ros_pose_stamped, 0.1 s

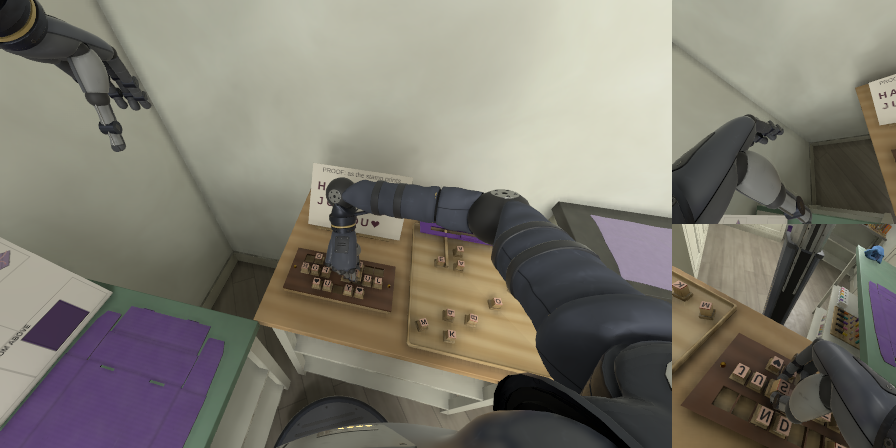R 446 -138 59, 0 -25 -97, -90 42 -10, 4, tips 16 33 124, 17 61 125, 7 45 63, -10 43 56, -22 42 51. L 537 202 475, 0 0 -100, -100 0 0, 96, tips 15 12 123, 21 -106 124, 4 -106 125, -13 -107 122, -28 -104 102. Base. Camera 126 -17 665, 63 -13 -77, -21 -98 0
right_pose: {position: {x: 0.4456, y: -0.1378, z: 0.0590}, orientation: {x: 0.529, y: -0.839, z: 0.105, w: 0.068}}
right_gripper: {position: 0.0045}
right_thumb: {thumb_x: 0.0161, thumb_y: 0.0334, thumb_z: 0.1238}
right_index: {index_x: 0.0167, index_y: 0.0609, index_z: 0.1251}
right_middle: {middle_x: 0.0065, middle_y: 0.0448, middle_z: 0.0627}
right_ring: {ring_x: -0.0101, ring_y: 0.0432, ring_z: 0.0557}
right_little: {little_x: -0.0221, little_y: 0.0422, little_z: 0.0509}
left_pose: {position: {x: 0.5369, y: 0.2019, z: 0.4745}, orientation: {x: -0.707, y: 0.707, z: 0.000, w: 0.000}}
left_gripper: {position: 0.0960}
left_thumb: {thumb_x: 0.0151, thumb_y: 0.0120, thumb_z: 0.1231}
left_index: {index_x: 0.0211, index_y: -0.1057, index_z: 0.1242}
left_middle: {middle_x: 0.0040, middle_y: -0.1062, middle_z: 0.1253}
left_ring: {ring_x: -0.0125, ring_y: -0.1069, ring_z: 0.1215}
left_little: {little_x: -0.0281, little_y: -0.1044, little_z: 0.1022}
base: {forward: 0.0000, left: 0.0000, turn_left: 0.000}

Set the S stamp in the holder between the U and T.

right_pose: {position: {x: 0.4456, y: -0.1368, z: 0.0572}, orientation: {x: 0.528, y: -0.840, z: 0.105, w: 0.067}}
right_gripper: {position: 0.0000}
right_thumb: {thumb_x: 0.0182, thumb_y: 0.0484, thumb_z: 0.1188}
right_index: {index_x: 0.0185, index_y: 0.0459, index_z: 0.1200}
right_middle: {middle_x: 0.0066, middle_y: 0.0448, middle_z: 0.0626}
right_ring: {ring_x: -0.0102, ring_y: 0.0434, ring_z: 0.0556}
right_little: {little_x: -0.0218, little_y: 0.0423, little_z: 0.0510}
left_pose: {position: {x: 0.5368, y: 0.2025, z: 0.4744}, orientation: {x: -0.707, y: 0.707, z: 0.000, w: 0.000}}
base: {forward: 0.0001, left: 0.0000, turn_left: 0.000}
